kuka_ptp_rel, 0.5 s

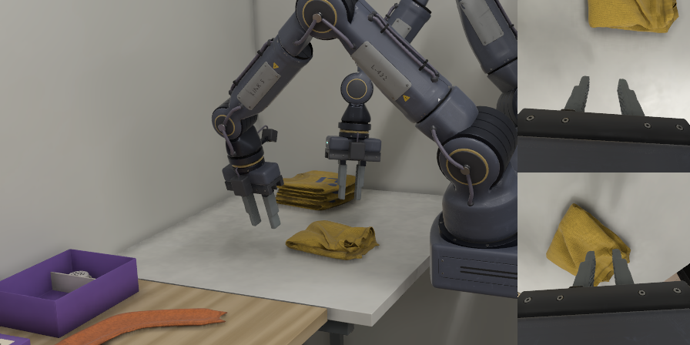R joints -34 37 -17 114 -1 32 75, 403 -51 878, 3 17 -99, -81 -57 -13, 23. L joints -2 41 -4 92 -4 53 -100, 490 168 874, -10 -25 -96, -98 21 4, 40. Torso joints 499. Base. Camera -308 1589 1362, 48 -85 -23, -87 -48 -5

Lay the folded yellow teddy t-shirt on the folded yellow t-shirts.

R: PTP_REL {A1 -5.09, A2 3.11, A3 -8.56, A4 -2.69, A5 11.80, A6 2.35, A7 26.29}
R: GRIP(27.5)
L: PTP_REL {A1 -2.56, A2 4.38, A3 -0.19, A4 -4.33, A5 1.26, A6 3.12, A7 5.47}
L: GRIP(39.2)
